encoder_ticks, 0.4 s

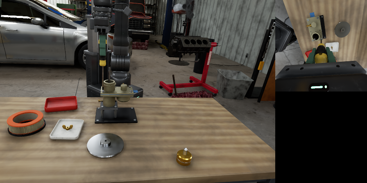R joints 47 18 72 0 91 -89, 320 -369 296, 0 1 -100, 68 -74 -1, 32. Torso joints 385. Base. Camera 863 -846 439, -56 73 -39, 77 63 7
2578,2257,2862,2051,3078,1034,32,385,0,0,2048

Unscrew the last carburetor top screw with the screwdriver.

2580,2258,2861,2053,3073,1638,22,385,0,0,2048
